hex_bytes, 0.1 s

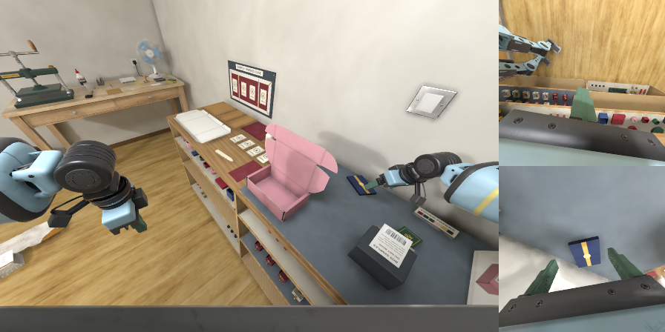R 521 496 444, -4 90 42, -100 0 -9, 93. L -279 400 219, 0 100 1, -50 -1 87, 0. Base. Head 0 41. Camera 583, 0 66 75, 100 0 0

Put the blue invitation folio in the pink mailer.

7A0816885800800800274800800800800800800FFE800800800800800
